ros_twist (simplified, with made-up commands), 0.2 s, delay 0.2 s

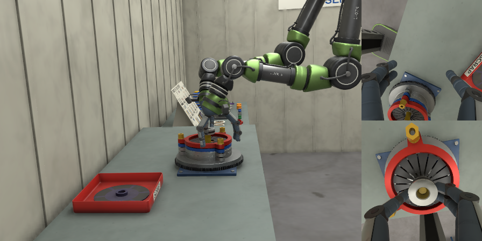R 580 4 146, 2 -3 -100, -7 -100 3, 48, tips 0 -31 144, 12 34 146, -12 33 146. L 517 281 173, -8 -3 -100, 93 37 -8, 100, tips 0 59 146, 12 -58 147, -12 -58 147. Base. Camera 437 1609 519, 15 -97 -20, -99 -14 -6

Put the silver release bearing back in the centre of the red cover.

right_twist: {linear: {x: -0.002, y: 0.000, z: -0.051}, angular: {x: 0.00, y: 0.00, z: 0.00}}
right_gripper: {position: 0.033}
right_thumb: {thumb_x: 0.000, thumb_y: 0.000, thumb_z: 0.000}
right_index: {index_x: 0.000, index_y: 0.000, index_z: 0.000}
right_middle: {middle_x: 0.000, middle_y: 0.000, middle_z: 0.000}
left_twist: {linear: {x: 0.002, y: 0.000, z: -0.001}, angular: {x: 0.00, y: 0.00, z: 0.00}}
left_gripper: {position: 0.100}
left_thumb: {thumb_x: 0.000, thumb_y: 0.000, thumb_z: 0.000}
left_index: {index_x: 0.000, index_y: 0.000, index_z: 0.000}
left_middle: {middle_x: 0.000, middle_y: 0.000, middle_z: 0.000}
cmd_vel: {linear: {x: 0.000, y: 0.000}, angular: {z: 0.00}}
